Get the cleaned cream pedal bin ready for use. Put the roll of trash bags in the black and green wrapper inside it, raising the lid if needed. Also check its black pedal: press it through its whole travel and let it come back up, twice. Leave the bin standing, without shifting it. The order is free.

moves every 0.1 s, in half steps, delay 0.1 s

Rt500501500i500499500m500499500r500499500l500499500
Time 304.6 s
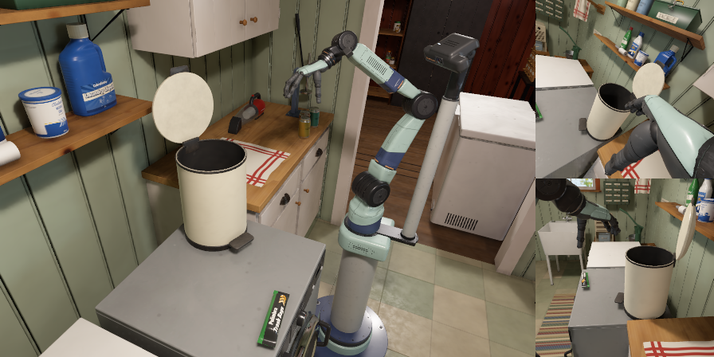C532 R533601551484595473405478479096t515488623i521606624m504606625r487607622l472604602e646612571

R493508490501504499500t500505501i500495501m500495500r500495500l500497502
R480522477503508497500t500504501i500494501
R466542458504516496500t500508501i500493501m500495500r500495500
R451558442507522496500t500507500i500494500m500495500r500495500l500498501
R442574428508528494500t500506500i500495500m500495500r500495500l500497502
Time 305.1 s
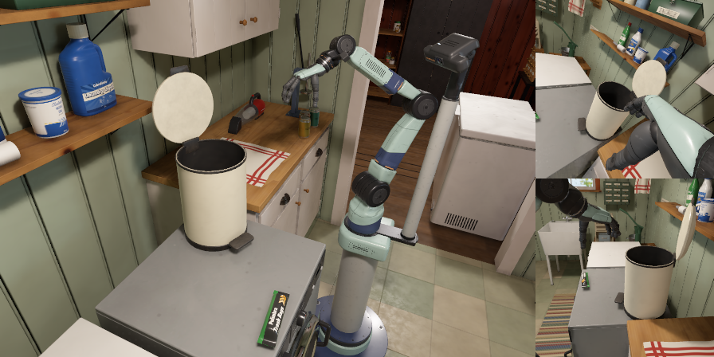C532 R529607545484596476403480485087t515497624i521597626m504600625r488600622l472601604e646611569

R435586418511530494500t500505500i500496500m500495500r500495500
R435594412511532494500t500506500i500495500m500495500r500495500
R438598409511534497500t500506500i500495500m500495500r500495500l501495502
R444602409511534500500t500506500i500496500m500495500r500495500l500495502
R449604409510536501500t500505500i500495500m500495500r500495500l500495502
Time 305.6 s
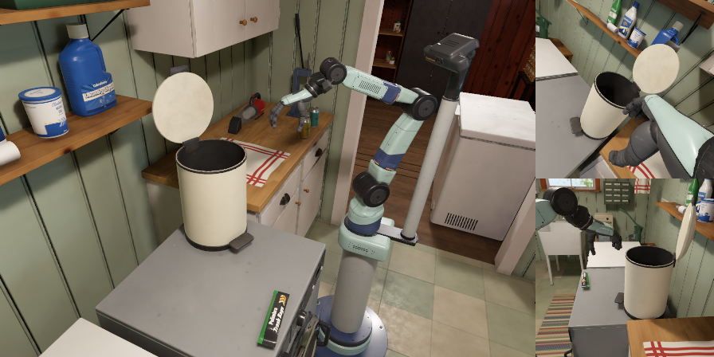C532 R518623530484598486401484504072t515504624i521590625m504593625r488593622l473594607e641609563

R453608411511536503500t500505500i500495500m500495500r500495500l500494501
R455610412510536504500t500505500i500495500m500495500r500495500l500495501
R458614415508534506500t500505500i500495500m500495500r500495500l500497500
R462618419507532507500t500505500i500495500m500495500r500495500l499501499
R465622422507532510500t500504500i500495500m500495500r500495500l499503498
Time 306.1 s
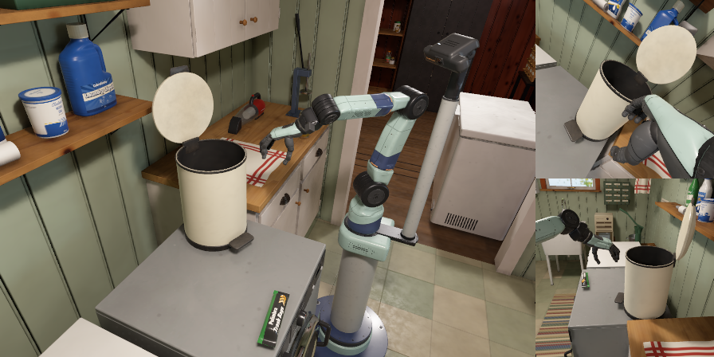C532 R508645513480598498405481526058t515511624i521583625m504585625r488585622l474583611e630606558

R468624428506532511500t500504500i500495500m500495500r500495500l499503498
R468626431506532514500t500504500i500495500m500495500r500495500l499506498
R465626433504532516500t500504500i500495500m500495500r500495500l499508498
R460628438506532517500t500504500i500495500m500495500r500495500e343516456
R456628442504532518500t500504500i500495500m500495500r500495500
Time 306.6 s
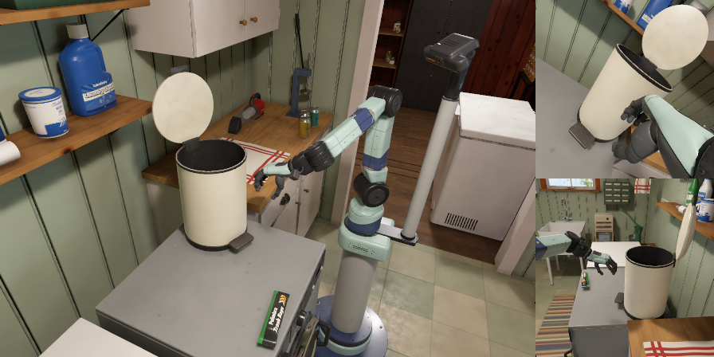C532 R501670499472596507415472546044t515517624i521575625m504578625r488578622l473587610e606604554

R452630449504532518500i500495500m500495500r500495500
R448630459504532518500t500503500i500495500m500495500r500495500
R445626470506530517500t500503500i500495500m500495500r500495500
R446614483506526517500t500503500i500495500m500495500r500495500
R449596494506522514500t500503500i500495500m500495500r500495500
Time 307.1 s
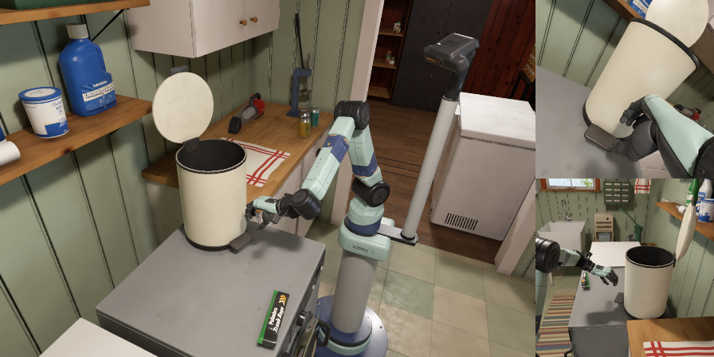C532 R490698490463591518433460563031t515522624i521567625m504569625r488569622l472590609e571615536

R458574503503518511500t500498500i500495500m500495500r500495500
R467552504501512507500i500495500m500495500r500495500
R479532504i500494500m500495500r500495500
R489518503500504503500i500494500m500495500r500495500
R494508503i500494500m500495500r500495500
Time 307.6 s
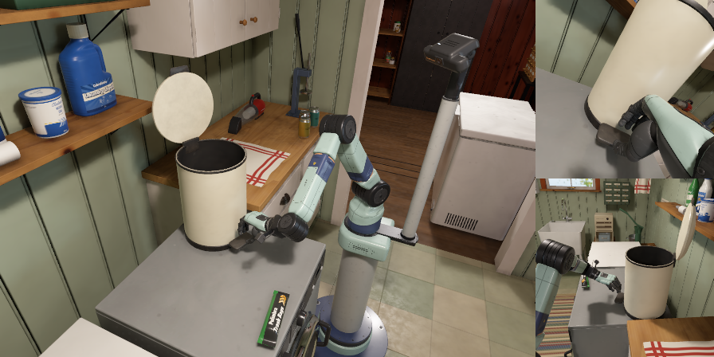C532 R483709490460589523441456567025t515520624i521559626m504562625r488562622l472590609e562622530

Ri500494500m500495500r500495500
Ri500494500m500495500r500495500
Rm500495500r500495500
Ri500497499m500495500r500495500
Rt500503500i500498499m500499500r500495500
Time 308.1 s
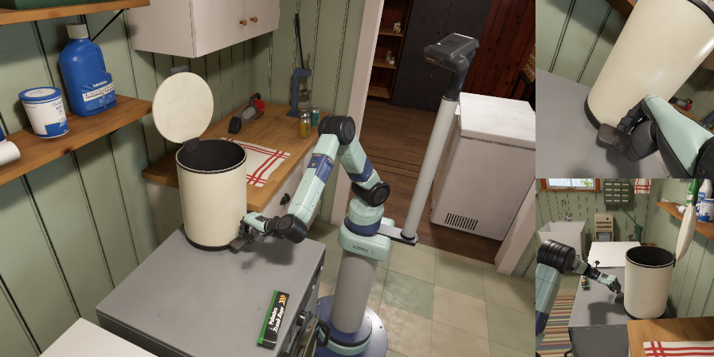C532 R483709490460589523441456568017t515520624i521551626m504554626r488554622l472590609e562622529

Rt501513498i500494498m500498499
Rt502526493i499488495m500495497l500499500
Rt500505500i500501500m500497500l500496500
Rt499499502l500496500
Rt499497503l500495500
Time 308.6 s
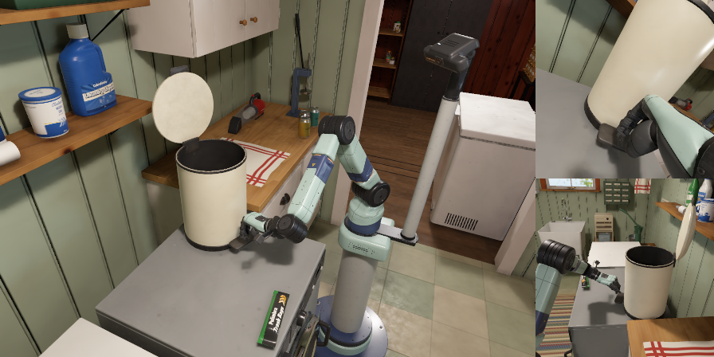C532 R483709490460589523441456568000t516534622i521547624m504550624r488551622l472587609e562622529

Rt500502501i500502501l500495500
R499502501t500505500l500495500
R493518513t500506500l500495500
R486538528t500505500l500495500
R484556530t500505500l500495500
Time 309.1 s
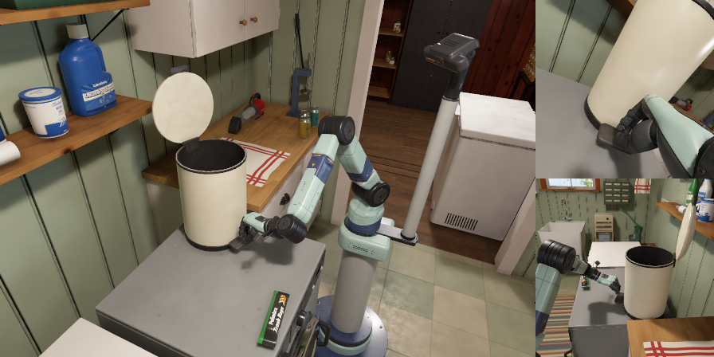C532 R482710491460589523441456568000t515536624i521550625m504550625r488551622l472579609e561623529

R490564521t500505500l500495500
R496566510t500505500l500495500
R499562504t501510497i500494498m500497499l500488500e469528489
R500546503t500506498i500496499m500498500l500479500
Rt500503499i500497499m500499500
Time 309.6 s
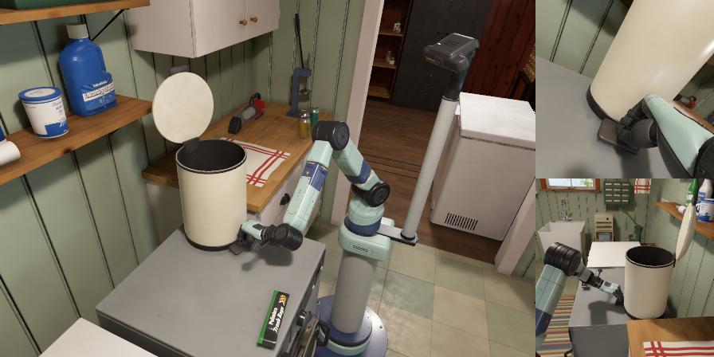C532 R480723495460589523441456568000t515542624i521551626m504550625r488551622l472568609e556627528

Rt500505498i499495498m500499499
Rt501514495i498489496m500497498
Rt503524488i498485493m500494496
Rt504530484i498481491m501492496
R500500503t504526486i499482491
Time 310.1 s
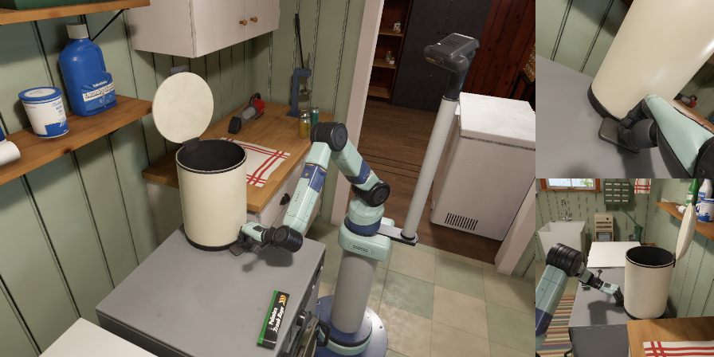C532 R480724495459589523441456568000t514545623i521552626m504549624r488551622l472553609e555628528

R501478501t506532481i498478489m501491496
R500456500t506531481
R500440500
R500446500t505523487i498481491m501494497
R500464500t506528483i497478489m502493496
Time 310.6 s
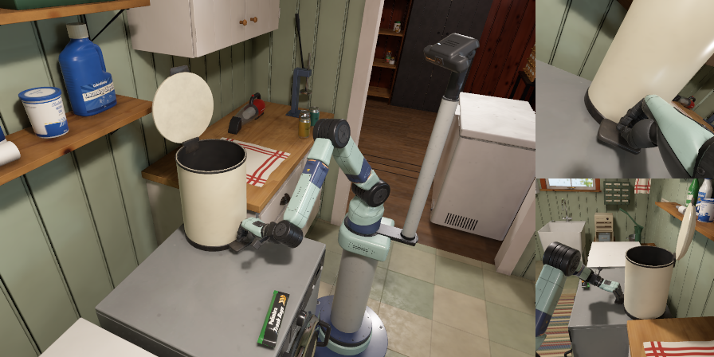C532 R480717495460589523441456568000t514549621i522552626m503547624r488551622l472553609e557625529

hold
Rt504518491i499483493m501496498
Rt503514492i499486494m500497498
Rt502507495i501490496m500499499
Rt501503497i503492497m500501500
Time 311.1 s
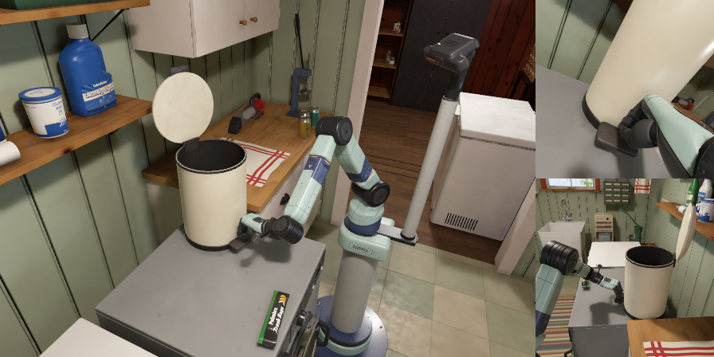C532 R480714495460589523441456568000t515548621i522552626m504548624r488551622l472553609e559624530

R500508500t500495501i499498500m500502502
R500528500t499495501i499499500
R500548500
R500560500
R500556500m500501500
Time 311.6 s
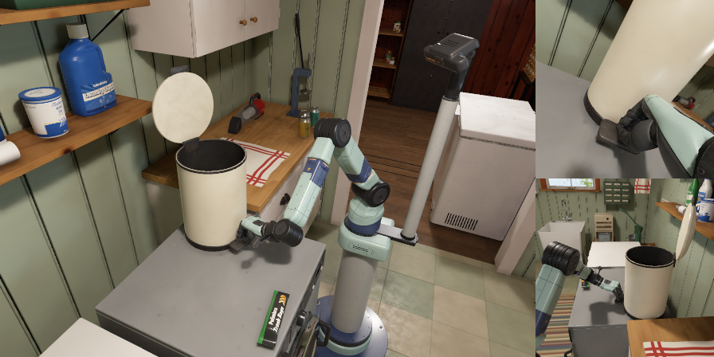C532 R480720495460589523441456568000t514543622i522552626m504549626r488551622l472553609e557626529

R500538500
Ri500498500
Rt500501500
Ri499498499m500499500
hold
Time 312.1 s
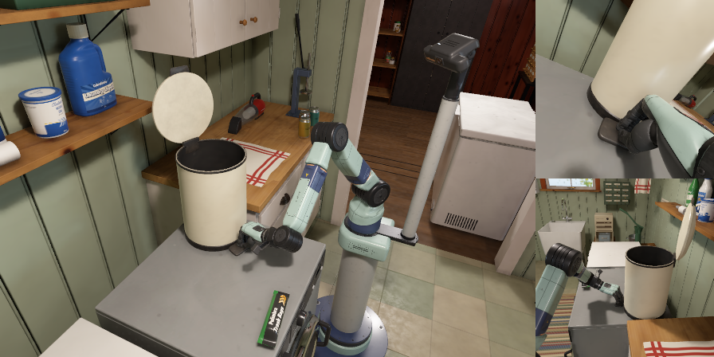C532 R480724495460588523441455568000t514542622i522550626m503551625r488551622l472553609e555628527

Rt501507498i499497499m500497499
R503490497t501499501i501506502m500505502r499508502l498507502
R508468492t501477504i502528504m499522503r498527503l496521503
R523440477496496499500t501458503i501544502m500539502r499538501l499538499
R538424462490488499500t501456500i500539498m501534499r501537498l501532497
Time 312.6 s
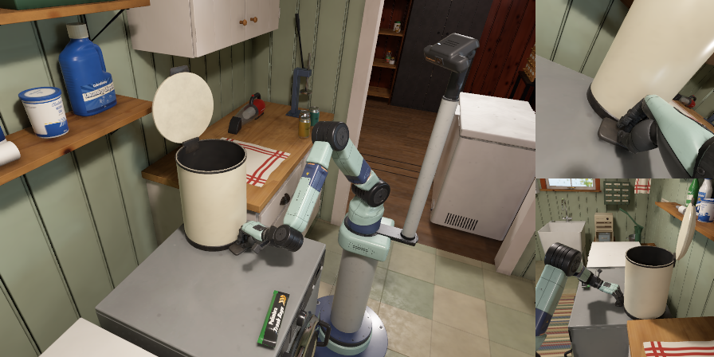C532 R481721494460589523441456568015t514533625i523563629m503563628r486567625l469566612e556627527

R550432439483478497500t501468497i498524496l502520496
R554450418477470494500t500488498i498510497m501512498l503510496e547462530
R557466401475466491500t501498500i499503499r500503499
R560478393473464490500t500502501
R564484386470462490500
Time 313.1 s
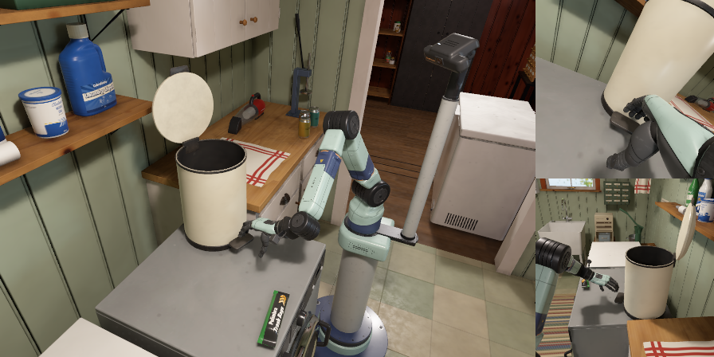C532 R493710477462592502427468561084t516496624i521596626m504596626r488596622l473595607e567618533

R565486384470462490500
R565488381470460490500t500501500
R564488383470460490500
R561488388472462489500
R557488395473464490500
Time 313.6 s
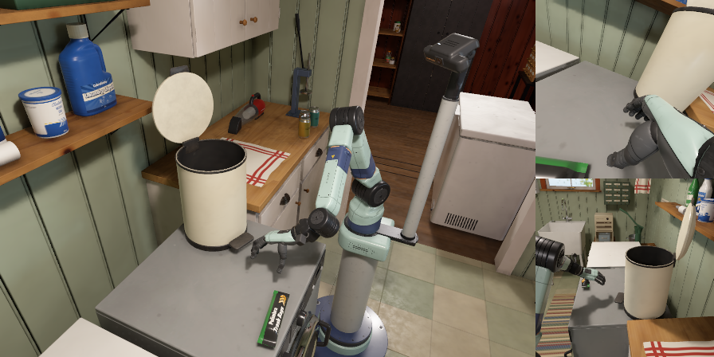C532 R505708455470593477412483545083t515498625i521596626m504596626r487597622l473595607e570616534

R548490412476468490500
R538492431479474493500e494502506
R526496452486480494500
R517498469490486496500
R509500483
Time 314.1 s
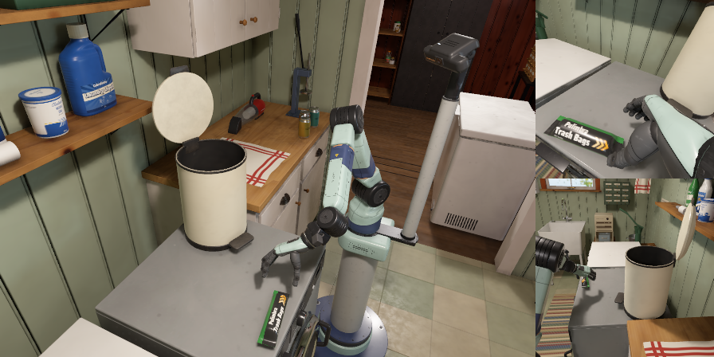C532 R514706439482589459404494529083t515498625i521596626m504596626r487597622l473595607e570616535

R504500493496496499500
hold
hold
hold
R499524493t500503500i500498500m500497500r500497500l500496501
R496550487t500511500i500490500m500489500r500488500l500489502
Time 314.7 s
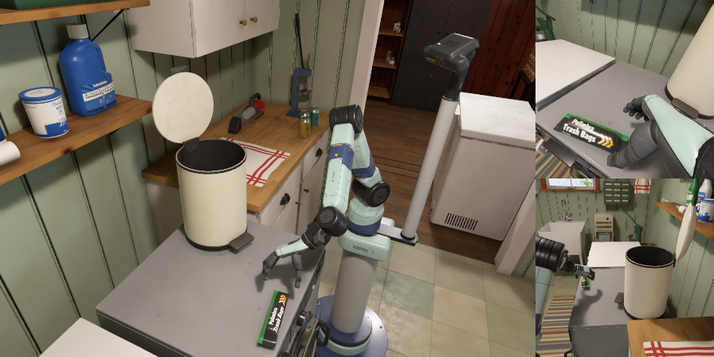C532 R515706437484589457404495526083t515498625i521596626m504596626r487597622l473595607e570616535

R494574480m500488500r500488500l500491502
R492582480t500510500i500490500m500489500r500489500
R493576482t500503500i500497500m500495500r500495500l499499500
R492566486t500503500i500497500m500497500
R496542490t500499500i500501500l500499500
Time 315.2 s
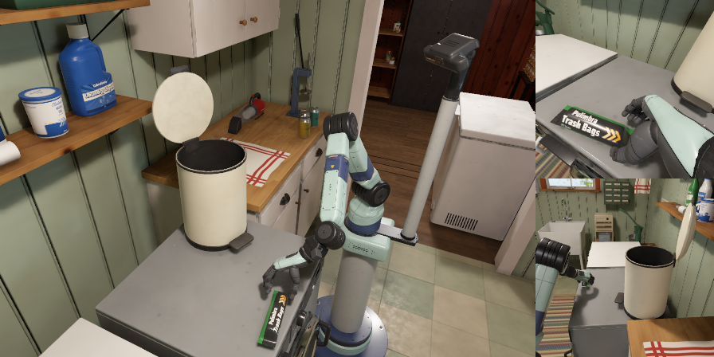C532 R514720433484589457404495526058t515510625i521584626m504582626r487582622l472585609e563623527

Rt500509499i500496499m500497499
R500508497t500502500i500498500m500500499
Rt500512499i500494499m500497499
Rt499498500i499500500m500501500
Ri500501500
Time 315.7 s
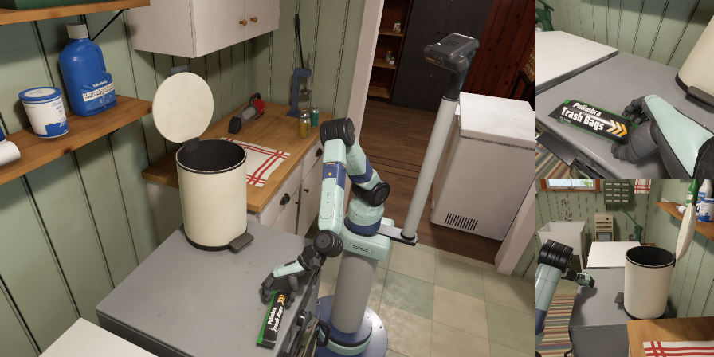C532 R513724432484589457404495526051t515515624i521581625m504580625r487582622l473584609e562624525

Rt500498500i500500501m500497500r500496500l500497500
Rt500499500i501500500m500496500r500495500l500496500
Rm500496500r500495500l500496500
Ri500500499m500496500r500495500l500496500
Rm500496500r500495500l500496500
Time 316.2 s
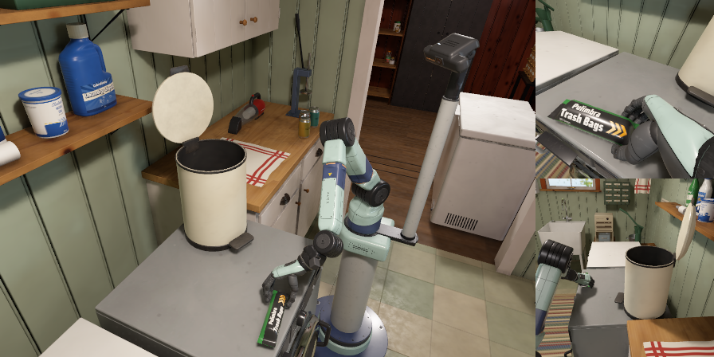C532 R513724432484589457404495526050t515514624i522580625m504577625r488578622l473580609e562624525

Rt500502500i499499500m500500501r500497500l500496500
Rt501516498i499492500m500498500
Rt502528494i499486498m500495498
R500498500t503532491i500484497m500491497
R499482501t502529492i500484497m500489497
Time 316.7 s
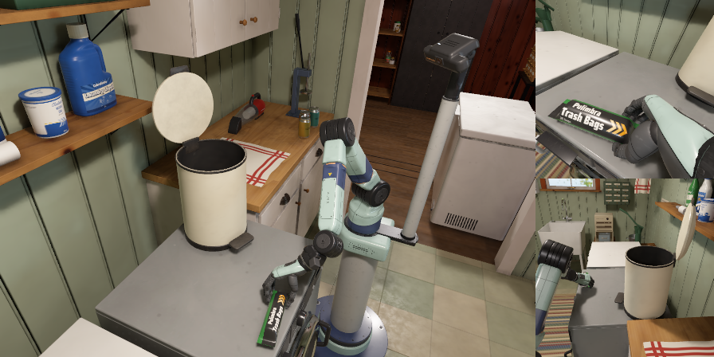C532 R513724432484589457404495526044t515518624i521578625m504577626r488574622l473575609e562624525

R497458506500502500500t503530492i500481497m500486497r500497500l500497500
R494426511500504500500
R490400518
R484378530500506500500e541458558
R479368541500508500500
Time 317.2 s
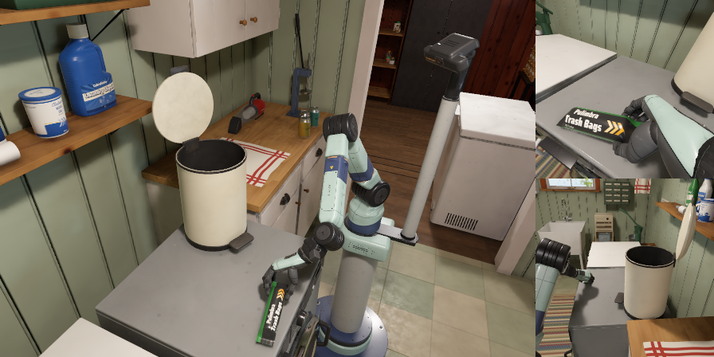C532 R512712434483589457404495528042t515519624i521578626m503575625r488571622l472572609e567619532

R474364551500510500500
R472364559500510500500i499480495m501491497
R470364564500510500500
R469368568500510500500
R469370571501512499500
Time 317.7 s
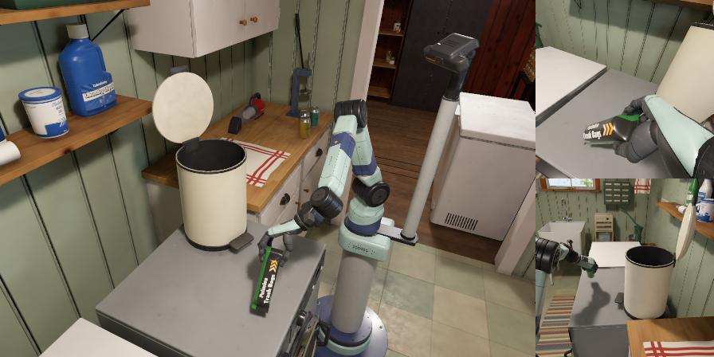C532 R507688444481589458406495534041t514520624i522578625m503573625r488571622l472572609e576612542

R467372572501512499500
R467372575501512499500
R469372576500512500500
R470372578500510500500
R469374579500510500500
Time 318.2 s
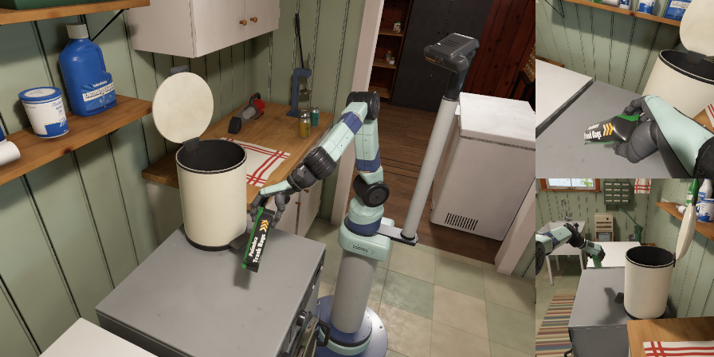C532 R500662459478589461409496541040t514520624i522578625m503573625r488571622l472572609e588607551

R467376581500510500500
R466376582497510500500
R466378585497510500500
R466380588497510500500e508498514
R465384589499510501500
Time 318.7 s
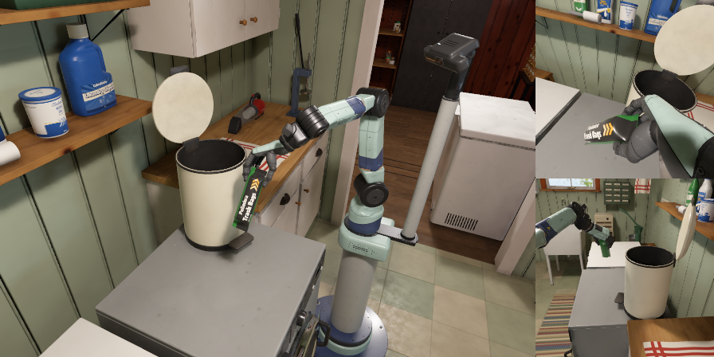C532 R493637475476589462412496548040t514520624i522578625m503573625r488571622l472572609e595606554

R465388595499508501500
R463394599500508500500t505530491i498480496m501493499
R462400606499508499500
R459412615500510497500
R457424622501510499500
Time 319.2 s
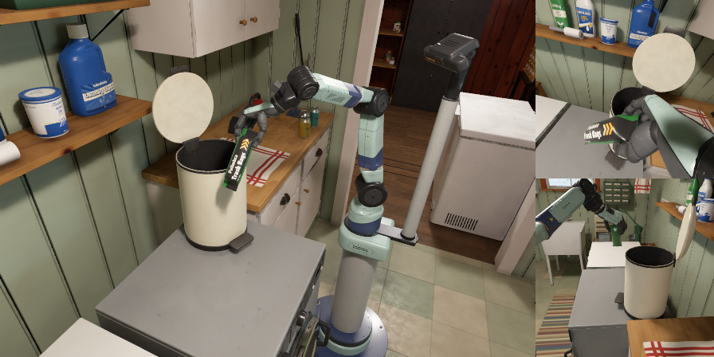C532 R486615494474589463415497553041t515520624i521578626m503573625r488571622l472572609e594606557

R455444619504510496500
R453464612506508494500
R457484593504508493500
R465498575504506493500
R476506549503504494500
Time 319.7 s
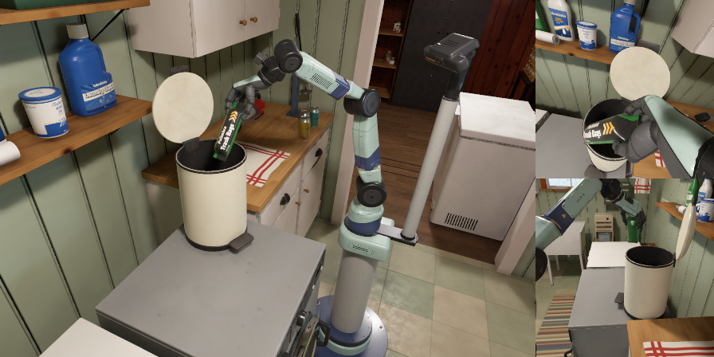C532 R476604517474591467419498558041t516520624i521578626m503573625r488571622l472572609e587607559

R483506531t502529491m501492498
R490504516501502499500
hold
hold
hold
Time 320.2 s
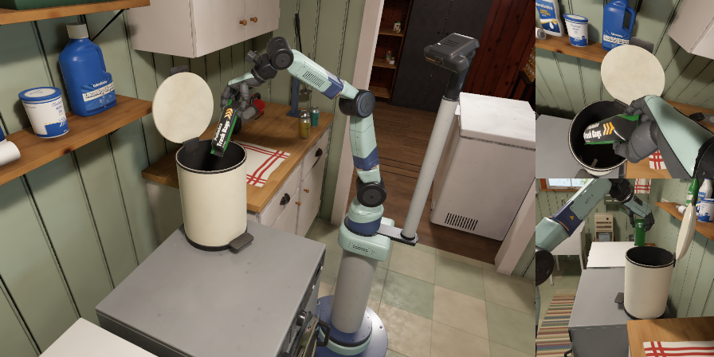C532 R473605524476592469420500560041t515520624i521578626m503573625r488571622l472572609e583609560

R492520500501500496500
R483544500503500492500
R470576501504498484500
R463596500506498480500e459516510
R458614503506498477500
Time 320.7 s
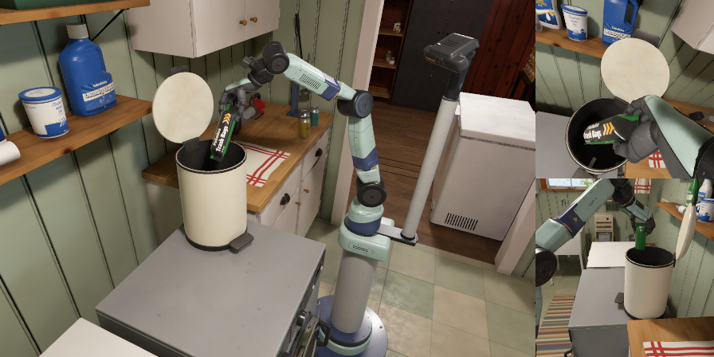C532 R471611524480594471420502560041t515520624i521578626m503573625r488571622l472572609e581609560

R458628503507500476500
R460634503507500479500
R465638501507500479500
R467638501507500482500
R469640503506500483500
